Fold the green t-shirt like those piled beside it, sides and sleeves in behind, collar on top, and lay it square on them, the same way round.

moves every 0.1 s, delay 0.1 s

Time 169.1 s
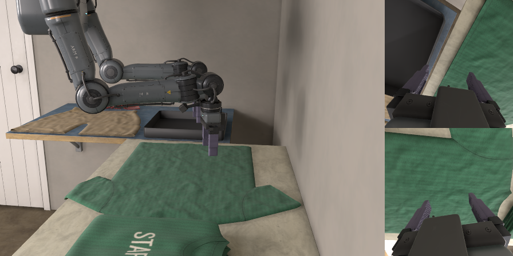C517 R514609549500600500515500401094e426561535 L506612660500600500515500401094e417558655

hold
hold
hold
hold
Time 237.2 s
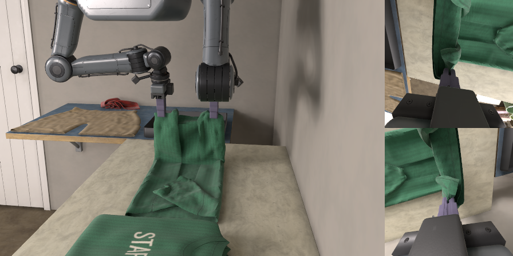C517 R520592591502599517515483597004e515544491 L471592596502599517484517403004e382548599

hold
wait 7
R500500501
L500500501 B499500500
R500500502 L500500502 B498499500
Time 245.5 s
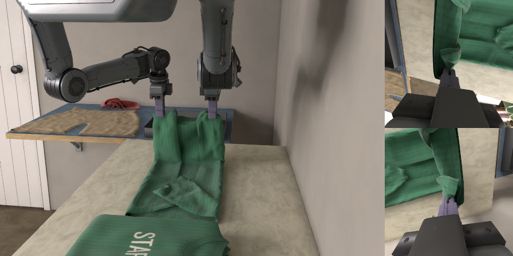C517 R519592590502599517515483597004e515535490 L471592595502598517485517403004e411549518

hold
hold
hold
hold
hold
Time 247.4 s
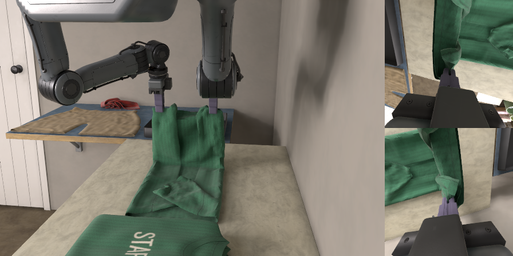C517 R518585584502598520515480597003e514540483 L470585589502598520485520403003e408551515

R499488479503500500500 L499488479503500499500
R498490477502500500500 L498490476502500500500
R499492476502500500500 L498493475502500500500
R499496475503500500500 L498497475503500499500
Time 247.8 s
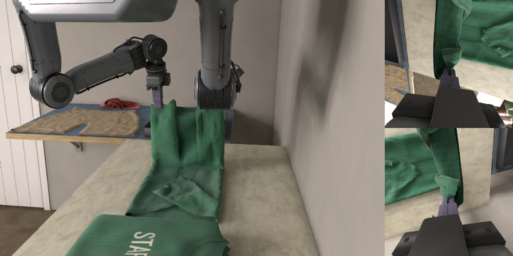C517 R518580575503597524514476596003e513545473 L470580580503597524485524404003e403552510

R498500474503500499500 L498500474503500500500
R497504474503500499500 L498503475503500500500
R498506475503500500500 L498506476503500499500
R498509476502500500500 L498510476502500499500
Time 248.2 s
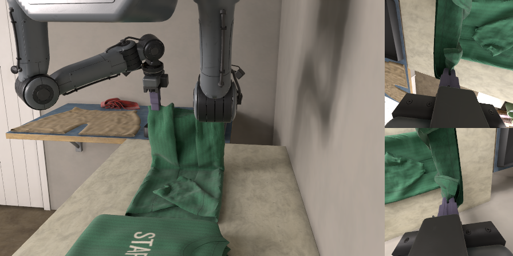C517 R517580562504596529514471595003e512551457 L469580568503596529485530406003e390551508

R498512476502500500500 L498511476502500500500
R499513478503500500500 L499512477503500500500
R498514478503500499500 L498514478503500499500
R498515478503500499500 L498515479502500499500
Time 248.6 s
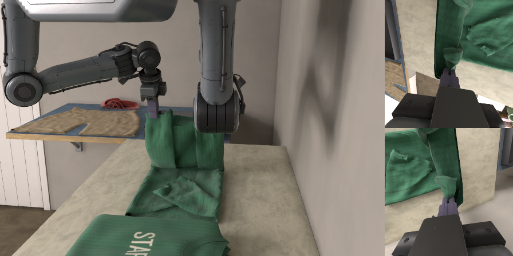C517 R516584553504595532514468594003e513552447 L468584558503594533485533407003e382549512

R499515479503500500500 L498515479502500499500
R498516480503500500500 L499516479503500499500
R497517480503500500500 L498516480503500500500
R499517480503500500500 L498517481502500500500
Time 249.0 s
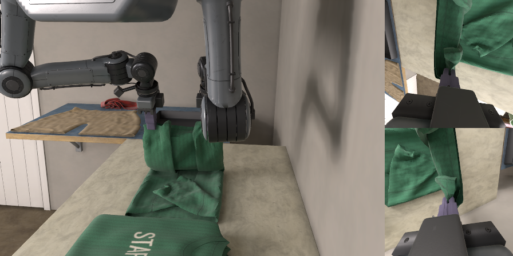C517 R515591543504593536514464592003e517552434 L467591549505593537486537408003e375544522

R499517480503500500500 L498518480502501500500
R498518481503500500500e516494476 L498518480502501499500
R498518481503500499500e517493478 L498517481502500499500
R499518481503500499500e517492479 L498518480502500500500
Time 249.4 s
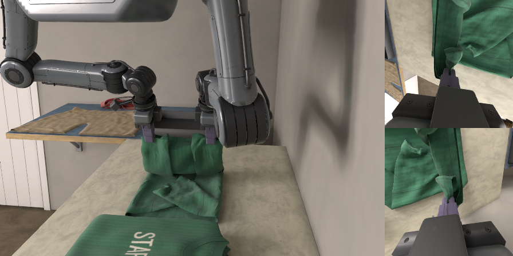C517 R515599535505592540514460590003e524550423 L466599540505591540486541410003e375539534

R499518481503500500500 L499518480503500500500
R499518481503500500500 L499518481503500500500
R498518481503500500500 L498518482502500500500
R498518481503500499500 L497519480502500499500
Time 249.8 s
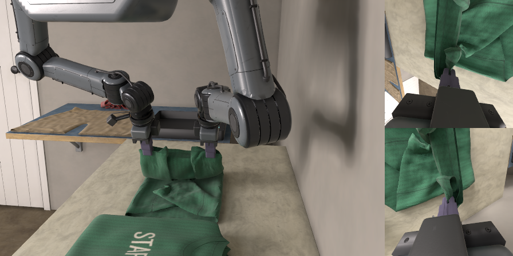C517 R514608525505589544513455588003e531546412 L465608531506589545486545412003e385536545

R498519481503500499500 L497519481503500499500
R498518482503500500500 L498518482503500500500
R498517482503500500500 L498517482502500500500
R498517483 L498516483502500500500
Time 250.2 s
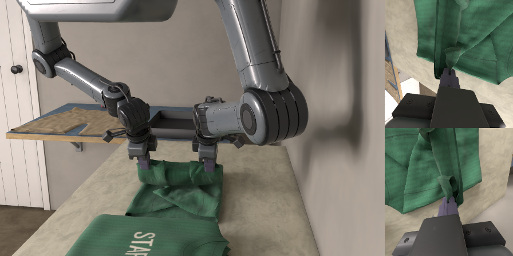C517 R513616517506587548513451586003e534542407 L464616523506587549486549414003e396536548

R499515486502500499500 L498515485502500500500
R499513487502500500500 L499513487502500500500
R499511488502500500500 L499511488
R499510491502500500500 L499509490501500500500
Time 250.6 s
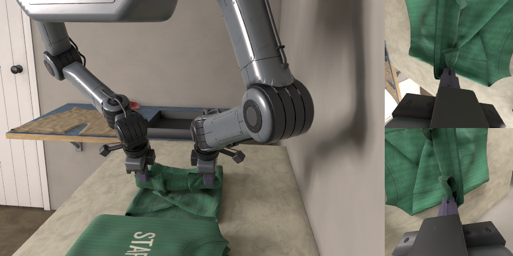C517 R512622511506586550513449585003e535541404 L463622517507586551486551415003e401537546

R499508492 L499508492
R499506494501500500500 L500506494501500499500
R499505495 L499505495
L500502498501500500500
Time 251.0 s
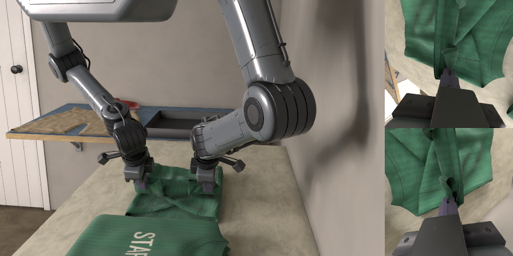C517 R512626508506585552513447584003e534540402 L463626513507585552487553416003e406538544

hold
L500500500
hold
hold
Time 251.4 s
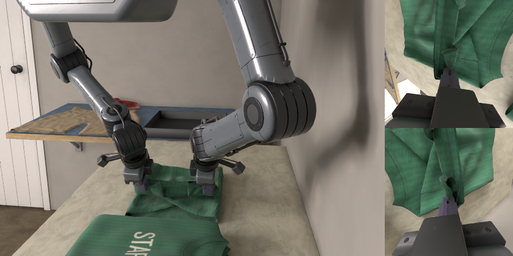C517 R512626507506585552513447584003e534540402 L463626512507585553487553416003e406539544

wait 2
R500502498501501500500 L500502498
R500504496 L499504496501500500500
R500506493502500499500 L499506493502500500500
R500507492 L500506493
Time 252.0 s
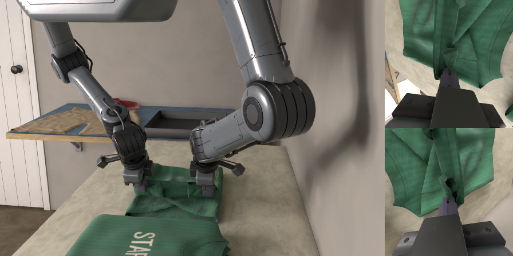C517 R512627506507584553514446583003e534540401 L463627511507584553487554417003e408539543

R500508492502500500500 L499507492502500499500
R499508492502500500500 L498508492
R499507492502500499500 L499508492501500500500
R499507492 L499507492501500500500
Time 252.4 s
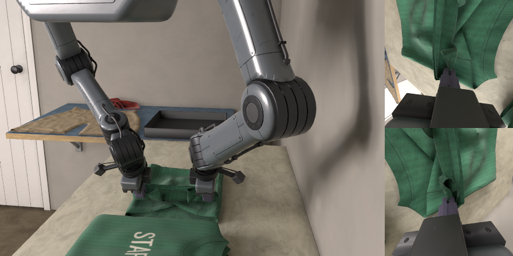C517 R512631503507583556513444582003e533539399 L462631508508583555487556418003e411541540

R499507493501500500500 L499506493502500500500
R500505495501500500500 L499504495
L500502497
L500501499
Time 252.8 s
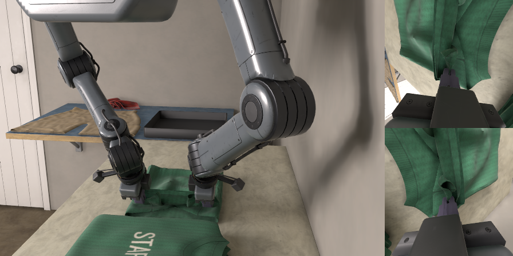C517 R511633500508582557513443581003e533539399 L462633505507582557487557419003e413541538

hold
R500500500
hold
R500500500501500500521 L500500500500500500521
R500499501 L500499501
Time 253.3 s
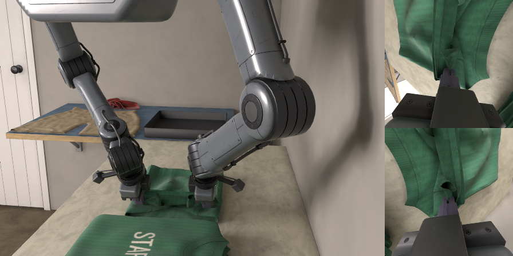C517 R511633500508582557513443581003e533539399 L462633505507582557487557419003e414542538

R500498501500500500540 L500497502500500500540
R501495504500500500540 L500495505500500500540
R502493507500500500540 L501493507500500499540
R501492509500500500538 L502492509500500499538
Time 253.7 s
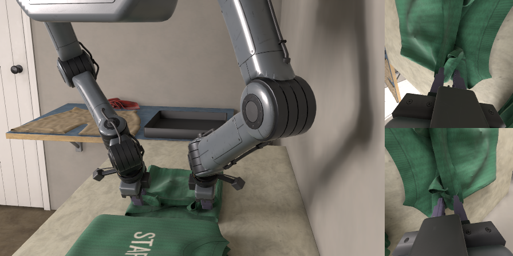C517 R512632501508582557513442581031e533539399 L462632507508582557487557419031e413541539

R501491510 L501492509
R501492509 L501492509
R501494508499500500500 L501494508499500501500
R501497506494500501500 L501498506494500502500
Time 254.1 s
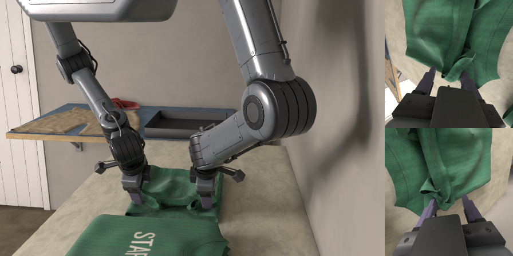C517 R512628505508582557513443581062e534539400 L463628510508582556487557419062e411539542

R500501505487500502500 L500501503487500502500
R500503504483500503500 L500503503484500502500
R500504504483500503500 L500504503483500502500
R501505501482500502500 L501504501482500502500
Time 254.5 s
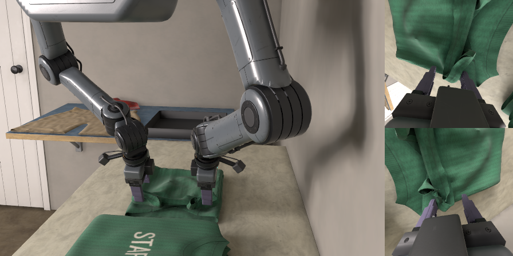C517 R512629507505592540514460590062e534542405 L463629512505592539486540409062e399540542

R500505501481500502500 L501504501482500502500
R500504501482500502500 L501505503482500502500
R501504501482500502500 L501505504483500502500
R501505500483500502500 L501504502484499501500e499512459
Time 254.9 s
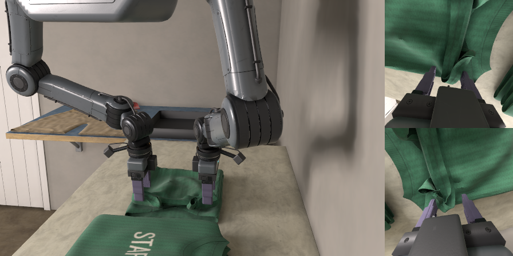C517 R512631508502599514515486598062e526547414 L463631512501599512484512402062e382545526

R499504501484500502500 L500504503485499501500e509510466
R499503500489500502500 L499503502489500502500
R500501500494500501500 L500501500494500501500
R500501498497500500500
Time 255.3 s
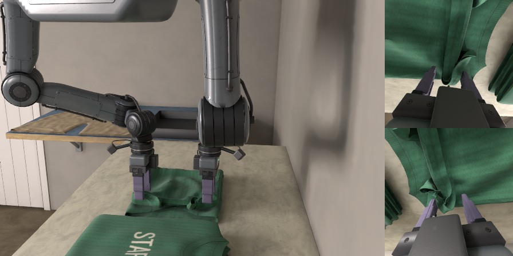C517 R512632508499600494515506599062e514551425 L463632513499600493485493401062e384550510

L500500501499500500500
hold
hold
hold
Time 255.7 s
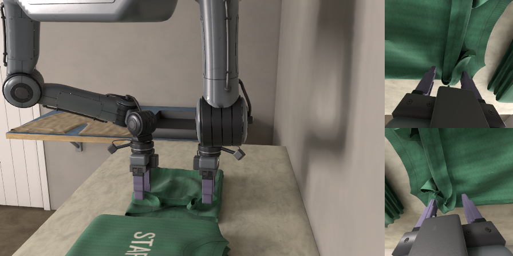C517 R512632508499600492515508599062e514552426 L463632513499600491485491402062e385550509

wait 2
R499500497499500500500 L502500496
R497501493499500500497 L503501491501499501497
R495501489500500501497 L502501487501499501497
R495501486500500500493 L501501485500500500493
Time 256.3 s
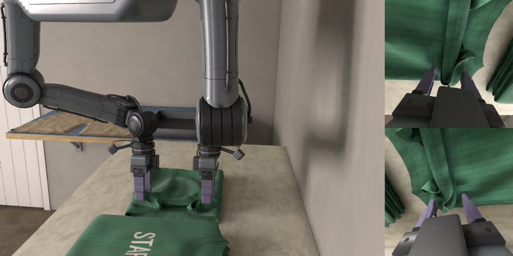C517 R512633506499600491515509598062e514551426 L464633511499600492485492401062e385550509

R495500485 L499501486
R497500487500500500494 L499500487500500500487
R498501487 L499500488
R499501488500501500495 L498501488500500500495
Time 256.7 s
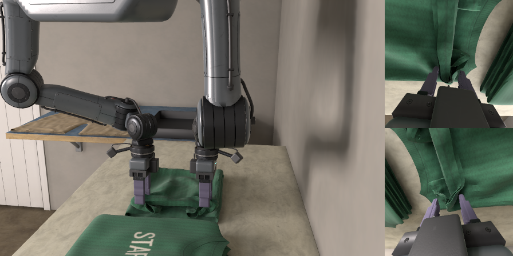C517 R510633500499600491515509598049e514550419 L464633504499600492485492401049e384550508

R498501489 L498501488
R498501489500500500494 L498501488500500500494
R499500489 L499501489
R499500488500500500496 L499501489500500500496
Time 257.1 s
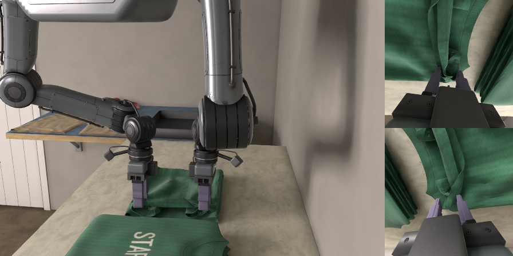C517 R509633495499600491516509598038e515549415 L463633500499600492485492401038e383550508

R498501488 L498500488
R498501488 L498500488
R498501488 L498501488
R498501488 L499501488
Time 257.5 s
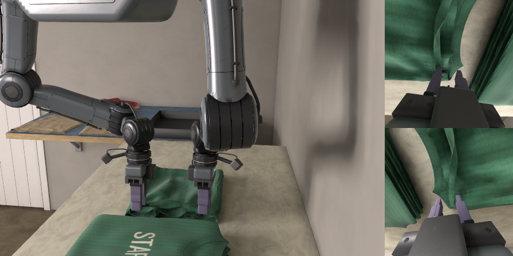C517 R508633490499600491516509598034e516548411 L462633495499600492485492401034e382550507

R498501487 L499501487
R499499487 L498500487
R499495491501500500500 L499495491501500500500
R499490496502500500500 L499489496502500500500
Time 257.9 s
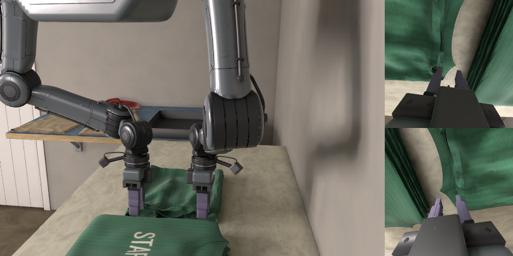C517 R508633484499600491516509598034e517546406 L462634489499600492485492401034e382549508

R501484500503500500500 L500484500503500499500
R501479502503500500500 L500479502503500499500
R500474505503500500500 L501474504503500500500
R500472507503500499500 L501472506503500500500
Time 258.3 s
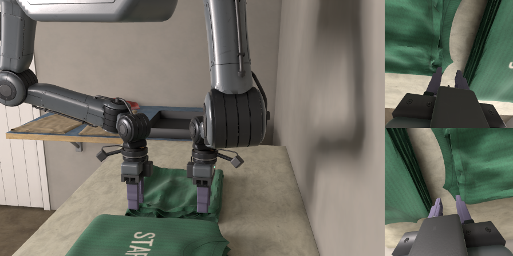C517 R508627484499600496516505599034e516544401 L461627488500600496485496401034e379549507

R501474507503500499500 L501475507503500500500
R501480506 L501480507503500500500
R501490503 L500489503
R500497501 L500497501
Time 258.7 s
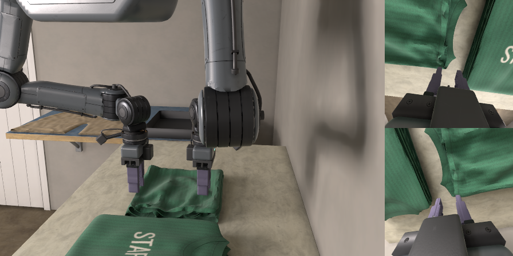C517 R508616486500600499516501599034e513543399 L462616491500600500485500401034e377549499

hold
hold
L500500500 B501500500
B508503500
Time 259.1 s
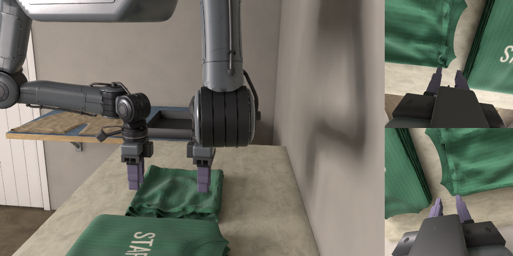C517 R508615487500600499516501599034e512543399 L462615491500600501485501401034e377549499

R501500501 B521508500
R501500504501500500500 B536513500
B546516500
B551518500
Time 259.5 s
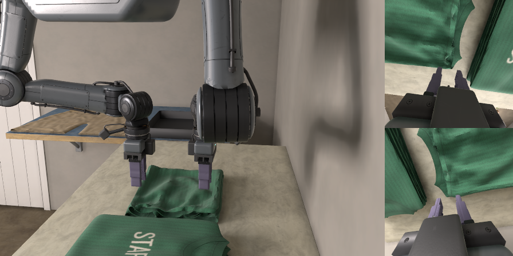C517 R510615498500600500516500599034e515543414 L463615503500600501485501401034e379549514

B550518500
B544516499
B533512499
B519507500
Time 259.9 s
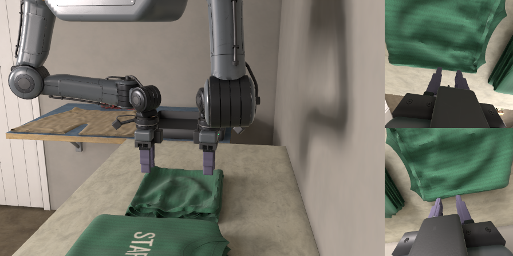C517 R513615521500600500516500599034e518543434 L467615526500600501485501401034e382549534

hold
hold
hold
hold
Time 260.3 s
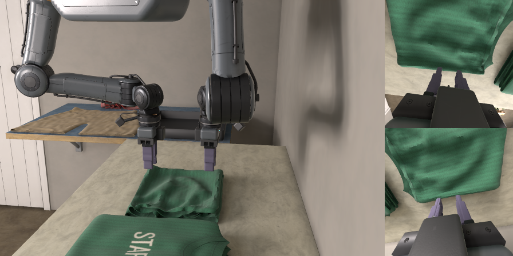C517 R513615523500600500516500599034e518543436 L467615527500600500485500401034e382549535

hold
hold
hold
hold
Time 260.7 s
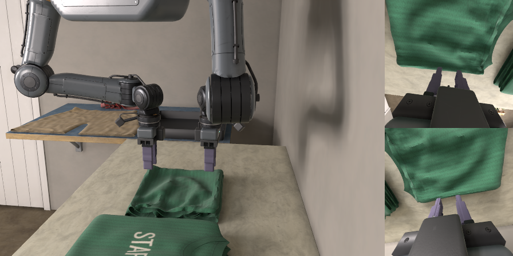C517 R513615523500600500516500599034e518543436 L467615528500600501485501401034e382549535

R500500503499500500500 L501500504499500500500
R500500507498500500504 L501500507498500500504
R501500512497500501500 L501500512497500500500
R502500516496500501507 L501500516496500501507
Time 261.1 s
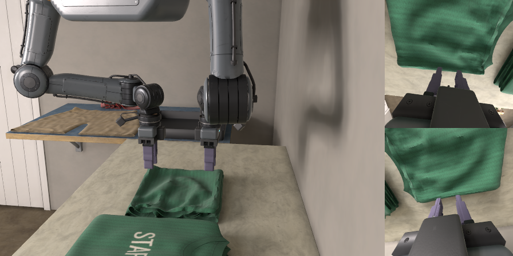C517 R514615525500600498516502599034e514545440 L468615530500600499485498401034e383549530

R502500520495500500500 L501500520495500501500
R503501522494500500503 L502500523495500501506
R503501523494500501500 L502500525494500501500
R502501524494500501503 L501501525494500501503
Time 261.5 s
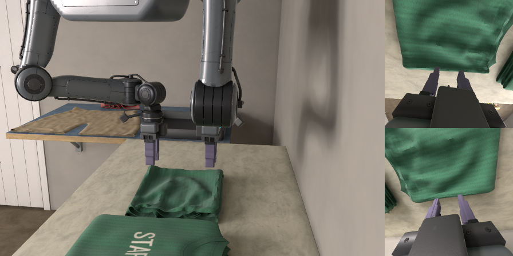C517 R514615533499600491516509598044e511548450 L468615538499600492485492401044e389549518

R502501523494500501500 L501502523494500501500
R502501522494500500500 L502501523495500501500
R501500514 L501500514497500501500e517499495
R501500504499500500500 Le496500500
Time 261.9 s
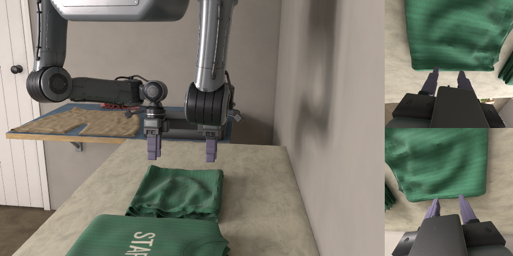C517 R515616544498598481516519597047e509552466 L469616549497598481485481403047e406548507

R499500498 Le487500502
R499500499 Le487500502
Le488500502
Le489500502
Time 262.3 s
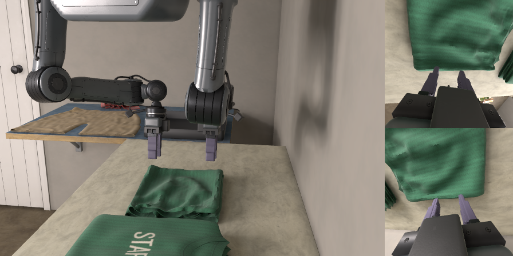C517 R515616544497598481516520597047e508552466 L469616549497598481485481403047e402548508

R500500500500500500503 L500500500500500500503e491500502
R501501508498500500500 L501501509498500500500e505500500
R502502518495500501506 L502502519496500500506
R503502525494500501500 L503502525494500500500
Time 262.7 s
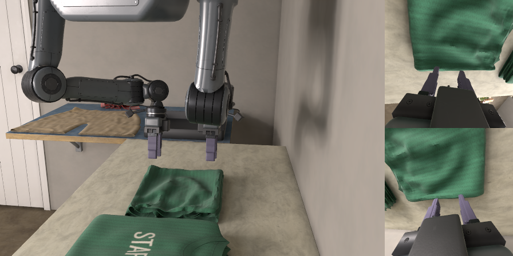C517 R515616545497598479516521597047e509552468 L468616550497598480485479403047e400548508

R502503524494500501500 L502502524494500501500
R501502514 L501502514496500501500
R500500505499500500500 L500501505e501501505
Le492501503
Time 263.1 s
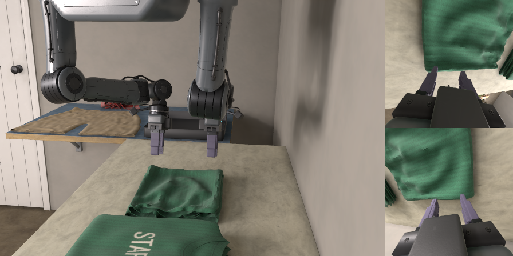C517 R516617555496596472515528595053e510552482 L470617560496596472486472405053e412549511

hold
R501501503499500500500 L500501504499500500500e497502504
R502503512497499500500 L501503513497500500500e508502510
R502505521495499501500 L502505521495500501500
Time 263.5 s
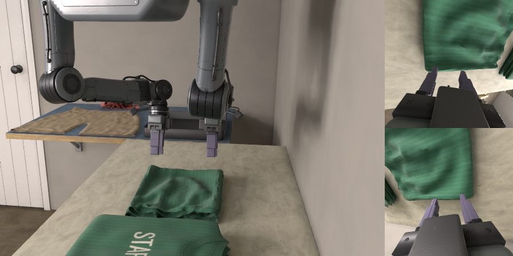C517 R516617555496595470515530594053e511552485 L469617561496595470485470406053e412550513

R503507524494500501500 L503506524494500501500
R502509521494500501500 L502508521494500501500
R501511515495500500500 L501511515495500501500
R500511510496500500500 L501511511496500500500
